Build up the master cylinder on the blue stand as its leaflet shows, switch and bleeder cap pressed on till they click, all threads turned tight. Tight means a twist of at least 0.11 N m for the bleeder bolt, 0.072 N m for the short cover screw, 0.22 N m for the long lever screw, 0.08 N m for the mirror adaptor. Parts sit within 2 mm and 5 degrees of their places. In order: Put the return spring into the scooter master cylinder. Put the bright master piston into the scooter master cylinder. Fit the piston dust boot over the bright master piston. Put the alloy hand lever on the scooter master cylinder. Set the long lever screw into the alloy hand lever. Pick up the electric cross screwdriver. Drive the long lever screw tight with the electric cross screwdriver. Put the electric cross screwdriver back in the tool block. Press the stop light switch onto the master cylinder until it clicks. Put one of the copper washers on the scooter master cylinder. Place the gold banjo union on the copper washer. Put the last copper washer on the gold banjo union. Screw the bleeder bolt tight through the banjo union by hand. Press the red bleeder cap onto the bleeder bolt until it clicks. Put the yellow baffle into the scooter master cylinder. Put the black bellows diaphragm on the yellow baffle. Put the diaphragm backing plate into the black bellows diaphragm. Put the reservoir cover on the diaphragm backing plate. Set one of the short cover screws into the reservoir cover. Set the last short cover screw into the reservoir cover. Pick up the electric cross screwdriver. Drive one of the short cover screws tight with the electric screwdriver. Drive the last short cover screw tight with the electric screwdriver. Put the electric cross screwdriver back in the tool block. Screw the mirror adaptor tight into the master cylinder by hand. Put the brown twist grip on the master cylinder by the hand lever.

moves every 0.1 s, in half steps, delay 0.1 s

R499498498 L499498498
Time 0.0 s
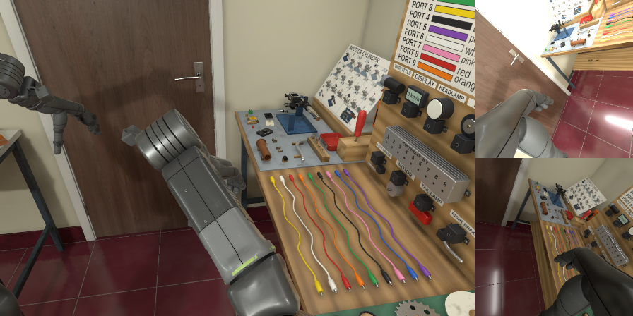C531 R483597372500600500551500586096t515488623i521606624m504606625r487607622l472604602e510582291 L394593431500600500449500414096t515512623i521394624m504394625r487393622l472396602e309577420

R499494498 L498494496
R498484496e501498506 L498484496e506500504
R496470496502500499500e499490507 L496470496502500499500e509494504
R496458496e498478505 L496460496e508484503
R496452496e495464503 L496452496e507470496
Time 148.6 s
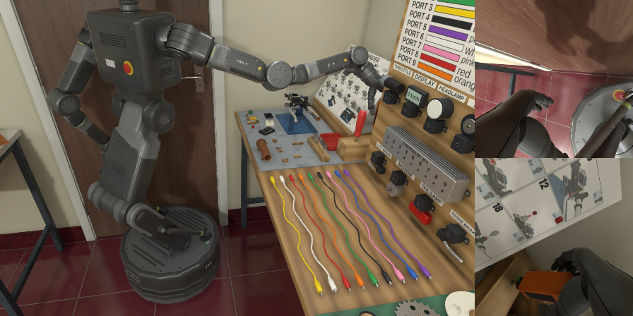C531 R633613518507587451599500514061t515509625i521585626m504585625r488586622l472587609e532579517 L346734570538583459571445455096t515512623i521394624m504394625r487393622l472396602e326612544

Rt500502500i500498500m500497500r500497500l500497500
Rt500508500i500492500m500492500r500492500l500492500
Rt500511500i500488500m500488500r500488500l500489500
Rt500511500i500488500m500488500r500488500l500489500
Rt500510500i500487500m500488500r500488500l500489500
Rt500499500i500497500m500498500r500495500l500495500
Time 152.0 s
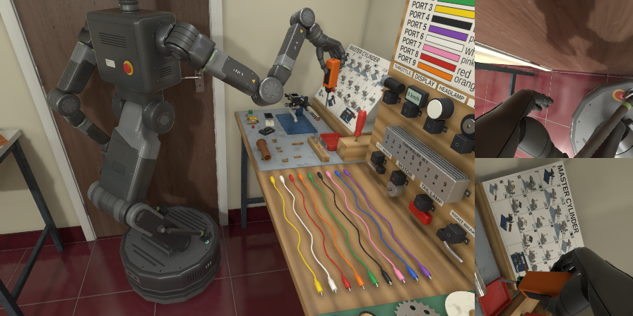C531 R588585561527588461582500557036t516521624i520572625m504572625r488571622l473567609e524595521 L346734570538583459571445455096t515512623i521394624m504394625r487393622l472396602e326612544

R428490570500480500500
R427490572500480500500
R428492570498480501500t498536487i501478494
R434496564497482499500
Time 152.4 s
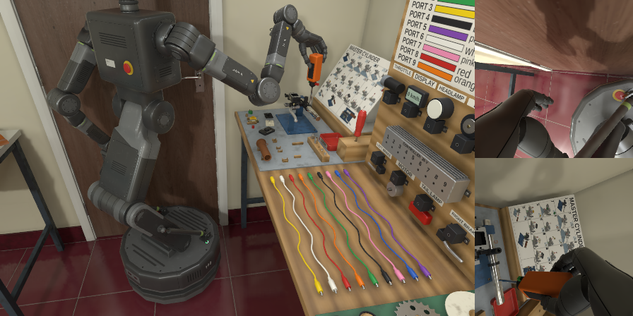C531 R573583574533588465574500567036t516521624i520572625m504572625r488571622l473567609e522597528 L346734570538583459571445455096t515512623i521394624m504394625r487393622l472396602e326612544

R441502556497484499500
R455502545499488498500
R469504531500492500500
R483502520
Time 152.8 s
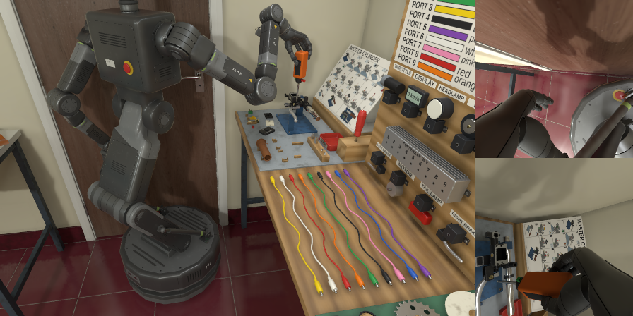C531 R563584584537587467567500574036t515521624i522571625m504572625r488572622l473567610e519599533 L346734570538583459571445455096t515512623i521394624m504394625r487393622l472396602e326612544

hold
hold
hold
hold
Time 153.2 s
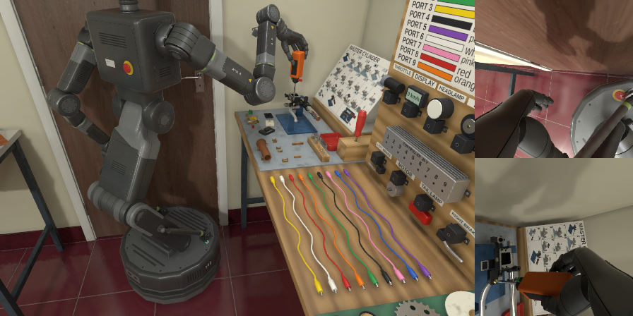C531 R562584585537587467566500575036t515521624i522571625m504572625r488572622l473567610e519599533 L346734570538583459571445455096t515512623i521394624m504394625r487393622l472396602e326612544

hold
R501498502
hold
Rt501537487l500498499
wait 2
R502504504
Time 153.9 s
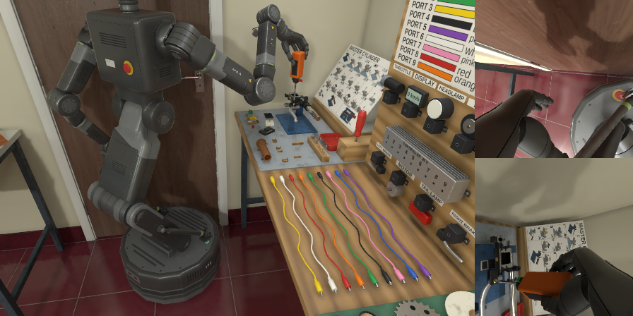C531 R562584585537587467566500575036t515521624i522571625m504572625r488572622l472566609e519599533 L346734570538583459571445455096t515512623i521394624m504394625r487393622l472396602e326612544

R503510505497500499500
R502512504
R500510504
R499508503
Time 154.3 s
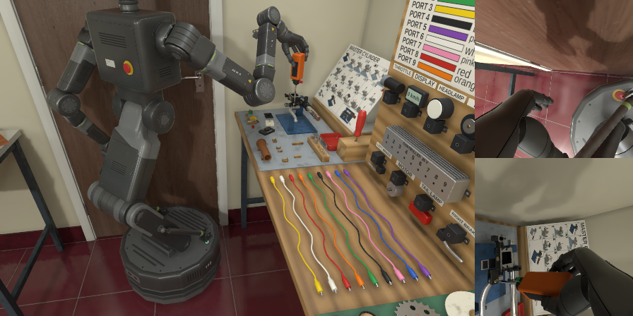C531 R562587585537587466566501575036t515521624i522571625m504572625r488572622l472566609e518600532 L346734570538583459571445455096t515512623i521394624m504394625r487393622l472396602e326612544

R499508503
R499510503
R502512504500500500500
R502516504
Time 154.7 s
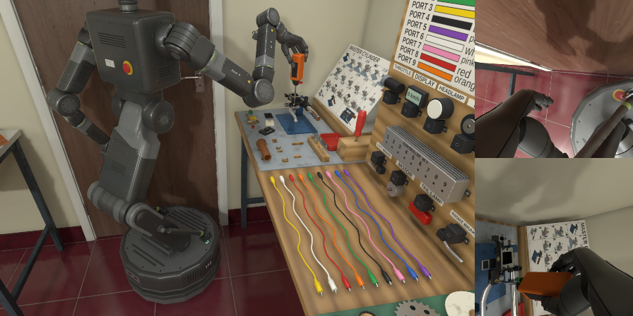C531 R562587585538586467566499575036t514521624i522571625m504572625r488572622l472566609e518601532 L346734570538583459571445455096t515512623i521394624m504394625r487393622l472396602e326612544

R503518501
R503518501t504537487l502499500
R503520501
hold
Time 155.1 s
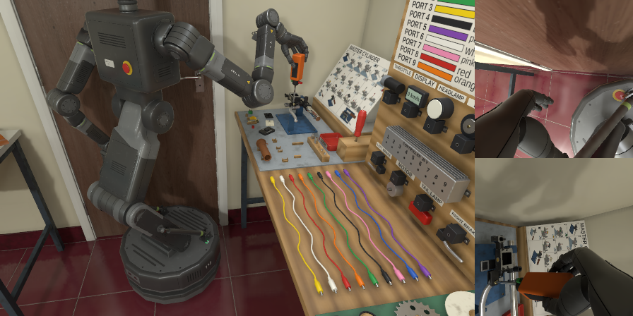C531 R562587585539586468566498575036t513520624i522570625m504572625r488572622l472567609e518601531 L346734570538583459571445455096t515512623i521394624m504394625r487393622l472396602e326612544

hold
hold
Rt506538487i498480494
hold
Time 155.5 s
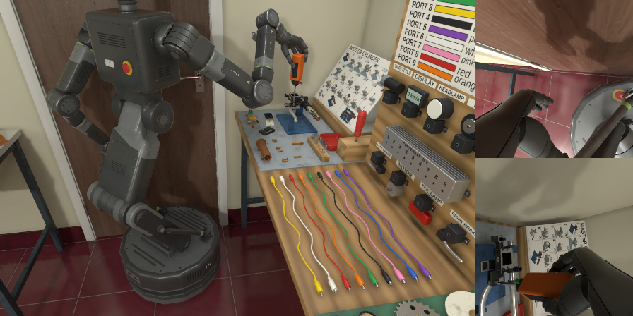C531 R562587585539586467566499575036t513520624i521570625m504572625r488572622l472567609e518601531 L346734570538583459571445455096t515512623i521394624m504394625r487393622l472396602e326612544

hold
R502518499
hold
hold
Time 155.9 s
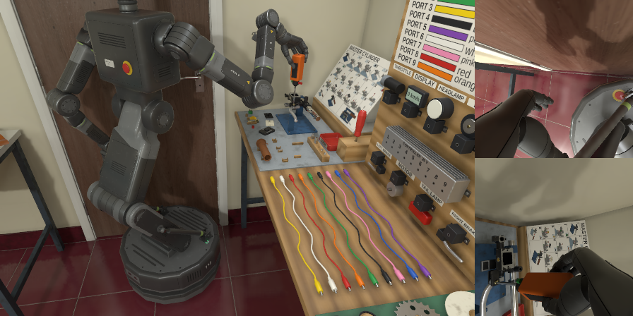C531 R562588585538586467566499575036t513520624i520570625m504571625r488572622l472567609e518601531 L346734570538583459571445455096t515512623i521394624m504394625r487393622l472396602e326612544

hold
R503518501
hold
Rt507538486
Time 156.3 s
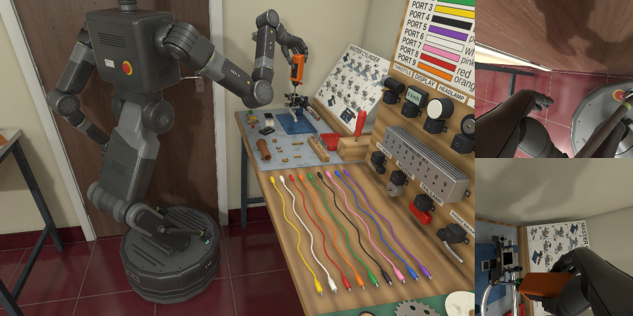C531 R562588585538586467566499575036t513520624i520570625m504571625r488572622l472567609e518601531 L346734570538583459571445455096t515512623i521394624m504394625r487393622l472396602e326612544

hold
hold
hold
hold
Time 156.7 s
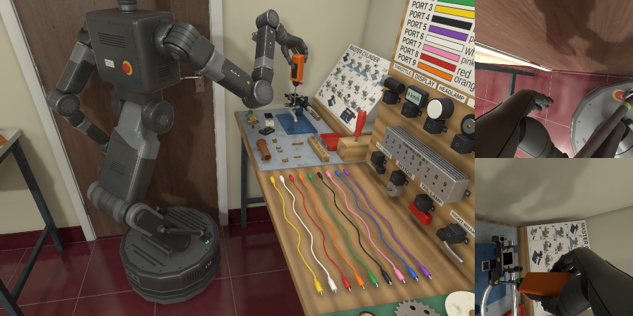C531 R562588585539586467566499575036t515520624i520571625m504571625r488572621l472566609e518601531 L346734570538583459571445455096t515512623i521394624m504394625r487393622l472396602e326612544

hold
hold
hold
R503518501
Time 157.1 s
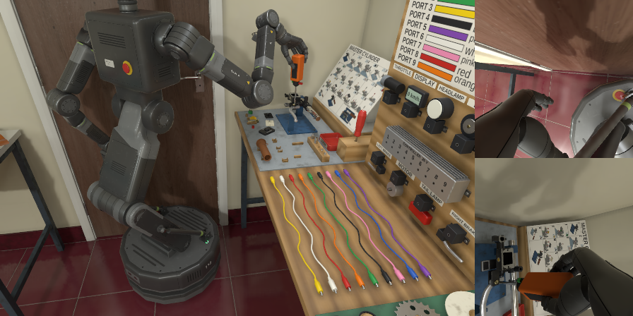C531 R562588585538586467566499575036t515520624i520571625m504571625r488572621l472566609e518601531 L346734570538583459571445455096t515512623i521394624m504394625r487393622l472396602e326612544

hold
hold
hold
hold
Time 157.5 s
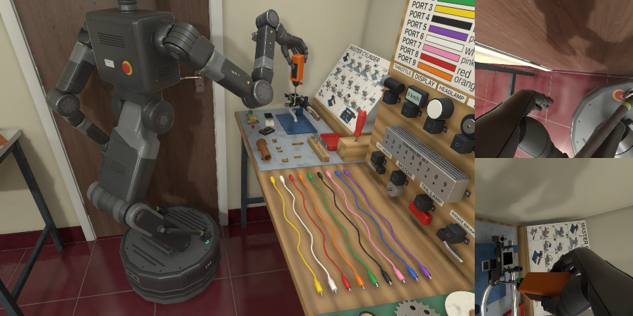C531 R562588585539586467566499575036t515520624i520571625m504571625r488572621l472566609e518601531 L346734570538583459571445455096t515512623i521394624m504394625r487393622l472396602e326612544

hold
hold
hold
hold
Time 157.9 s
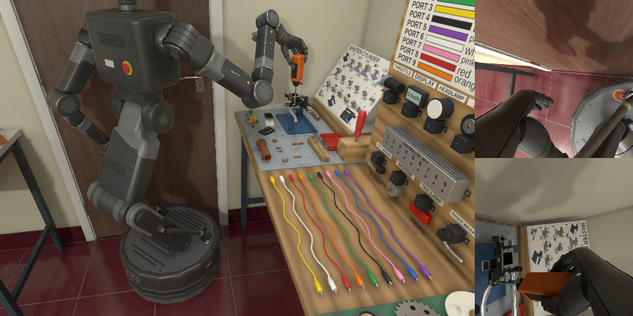C531 R562588585539586467566499575036t514520624i520571625m504571625r488572621l472566609e518601531 L346734570538583459571445455096t515512623i521394624m504394625r487393622l472396602e326612544

hold
hold
hold
hold
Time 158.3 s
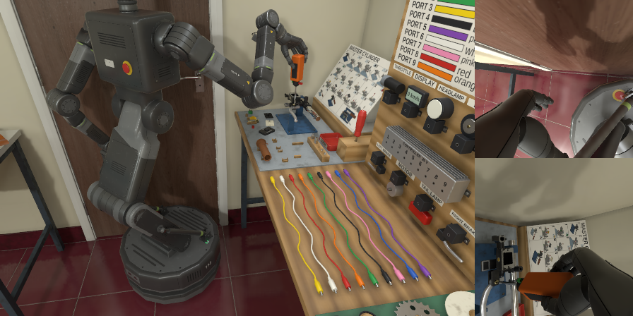C531 R562588585539586467566499575036t514520624i520571625m504571625r488572621l472566609e518601531 L346734570538583459571445455096t515512623i521394624m504394625r487393622l472396602e326612544

hold
hold
hold
R504512500
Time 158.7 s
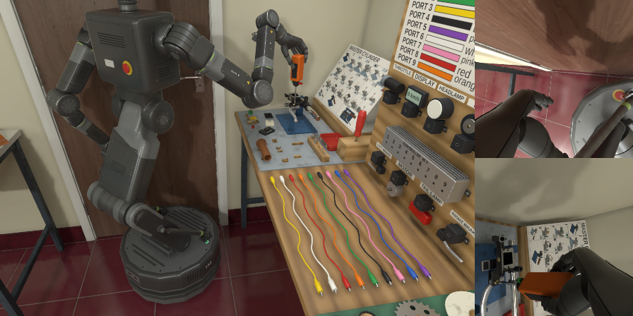C531 R562588585539586467566499575036t514520624i520571625m504571625r488572621l472566609e518601531 L346734570538583459571445455096t515512623i521394624m504394625r487393622l472396602e326612544

R504506498t507537487l501500500
R504502500
R503496501
R501492502
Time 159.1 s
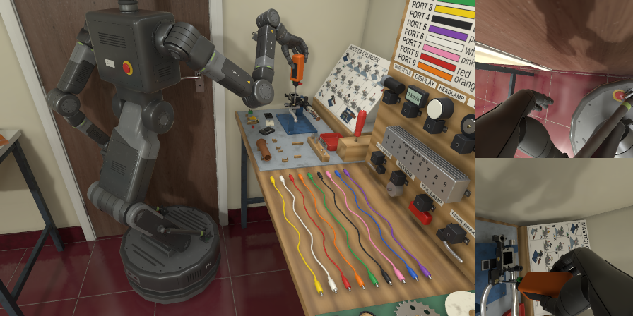C531 R562588585537586467566500575036t518520624i520571625m504571625r488570621l473566609e518601532 L346734570538583459571445455096t515512623i521394624m504394625r487393622l472396602e326612544

R498490501t503538487i500478494l500499500
R498490501t499537486i500477493r500496499
R499492503
hold
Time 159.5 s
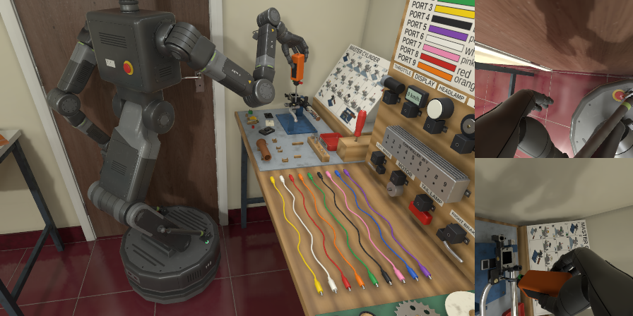C531 R562587585538587467566500575035t520521624i520572626m504571625r488569621l473565609e518600532 L346734570538583459571445455096t515512623i521394624m504394625r487393622l472396602e326612544

Rt498537487l500501500
hold
R500498504497500504500t497537487
R502498504493500508500
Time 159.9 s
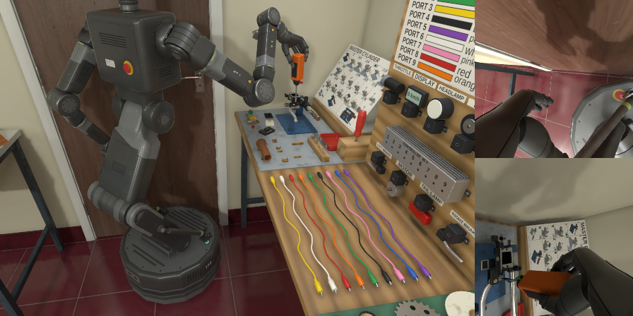C531 R562587585537587466566501575036t519521624i520572626m504571625r488569621l473566609e518600532 L346734570538583459571445455096t515512623i521394624m504394625r487393622l472396602e326612544

R502498504493500508500
R499502503
R499506503499500503500
R499508503t497537487l500499500
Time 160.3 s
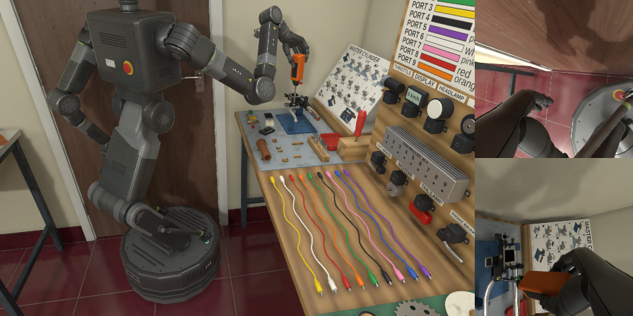C531 R562587585534587464566506575036t518521624i520572626m504571625r487570621l473566609e519599533 L346734570538583459571445455096t515512623i521394624m504394625r487393622l472396602e326612544

R499506503
R499508503
R500510504
R502512504
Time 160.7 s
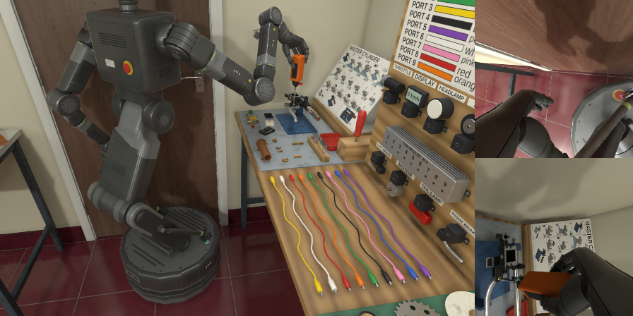C531 R562588585534587464566505575036t515520624i520571625m504571625r487570621l472566609e519599533 L346734570538583459571445455096t515512623i521394624m504394625r487393622l472396602e326612544

Ri501479494l500501500
hold
hold
R500512500l500499500
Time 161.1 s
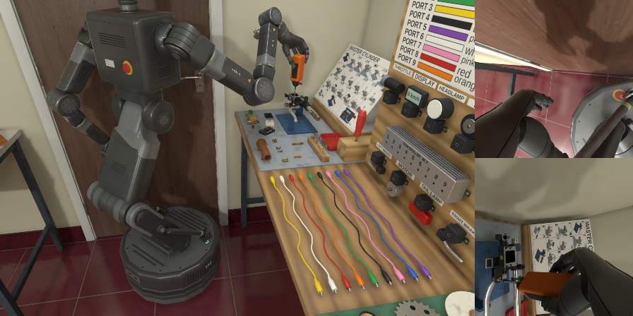C531 R562588585534587464566505575036t514520624i521571625m504571625r487571621l472567609e519599533 L346734570538583459571445455096t515512623i521394624m504394625r487393622l472396602e326612544

hold
hold
hold
hold
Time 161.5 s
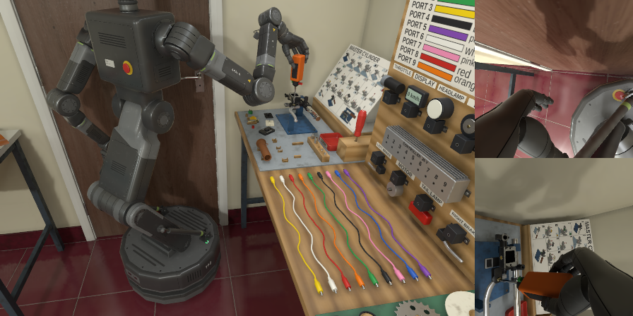C531 R562588585534587464566504575036t514520624i521571625m504571625r487571621l472566609e519600533 L346734570538583459571445455096t515512623i521394624m504394625r487393622l472396602e326612544

hold
hold
Rt502538487
hold
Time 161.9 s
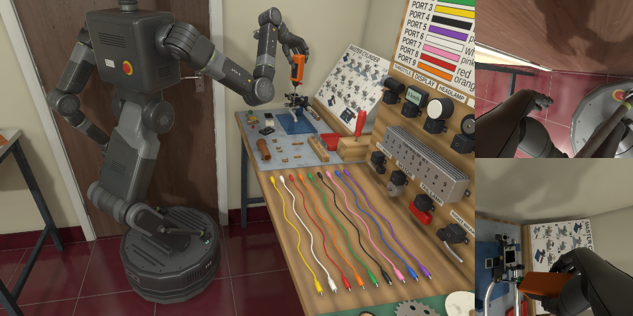C531 R562588585534587464566504575036t514520624i521571625m504571625r487571621l472566609e519600533 L346734570538583459571445455096t515512623i521394624m504394625r487393622l472396602e326612544

R500514500
hold
hold
hold
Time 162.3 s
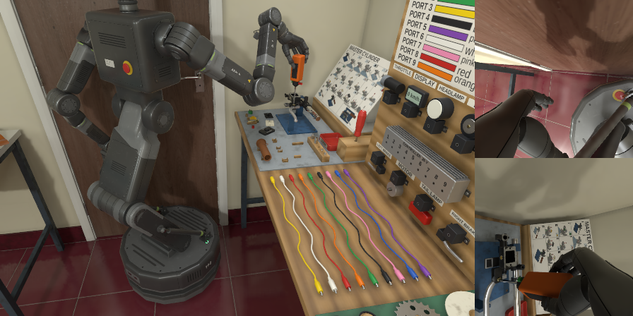C531 R562588585535587465566504575036t514520624i521571625m504571625r487571621l472566609e518600533 L346734570538583459571445455096t515512623i521394624m504394625r487393622l472396602e326612544

hold
hold
hold
Rt503538486r501494498
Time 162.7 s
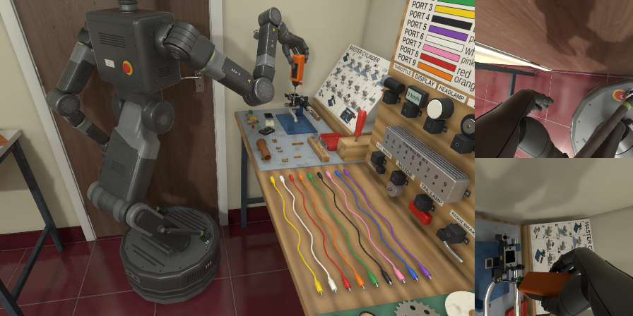C531 R562588585535587464566504575036t514520624i521571625m504571625r487571621l472566609e518600533 L346734570538583459571445455096t515512623i521394624m504394625r487393622l472396602e326612544

hold
R502516499
Rr501495499
hold
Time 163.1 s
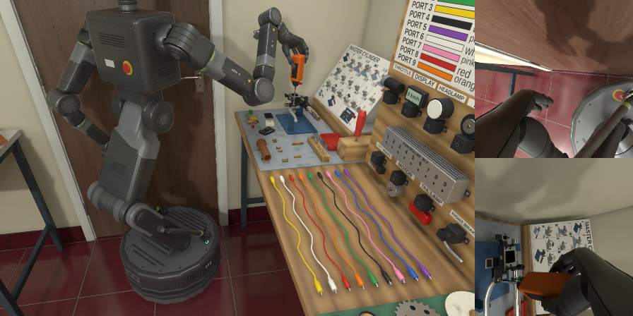C531 R562588585535587465566504575036t514520624i521571625m504571625r488571621l472566609e518600533 L346734570538583459571445455096t515512623i521394624m504394625r487393622l472396602e326612544

hold
hold
hold
hold
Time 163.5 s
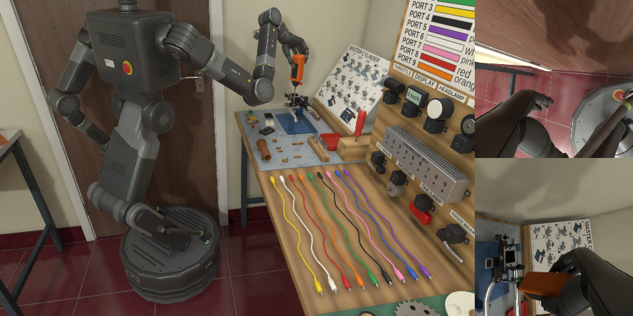C531 R562588585535587465566504575036t514520624i521571625m504571625r488571621l472566609e518600533 L346734570538583459571445455096t515512623i521394624m504394625r487393622l472396602e326612544

hold
hold
Rt504538486r500496499
hold
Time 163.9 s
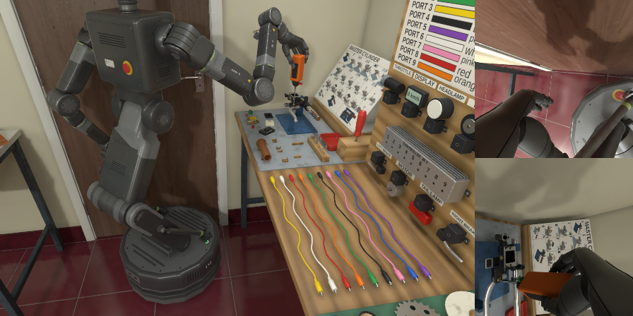C531 R562588585535587465566504575036t514520624i521571625m504571625r488571621l472566609e518600533 L346734570538583459571445455096t515512623i521394624m504394625r487393622l472396602e326612544

R500516500
hold
hold
hold
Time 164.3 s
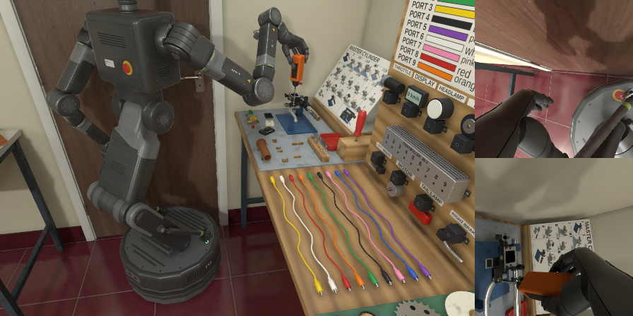C531 R562588585535587465566504575036t515520624i521571625m504571625r488571621l472566609e518600533 L346734570538583459571445455096t515512623i521394624m504394625r487393622l472396602e326612544

hold
hold
R502508499
R502500499
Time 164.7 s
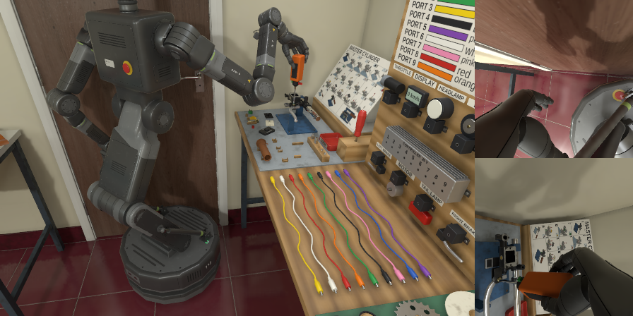C531 R562588585534587464566504575036t515520624i521571625m504571625r488571621l472566609e519600533 L346734570538583459571445455096t515512623i521394624m504394625r487393622l472396602e326612544

R503494501
R501488502
hold
R498490501
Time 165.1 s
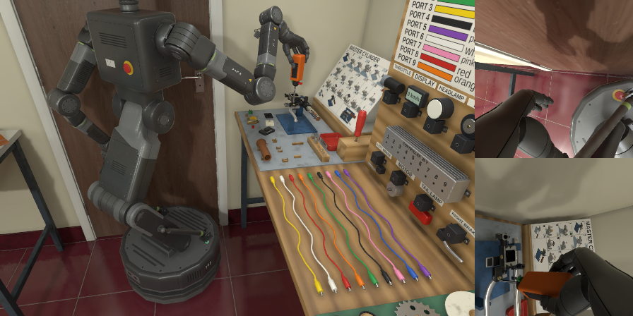C531 R562587585533587464566506575036t516520624i522571626m504571625r488571621l472566609e519598534 L346734570538583459571445455096t515512623i521394624m504394625r487393622l472396602e326612544

hold
hold
hold
R498498505503500496500
R498500505504500496500
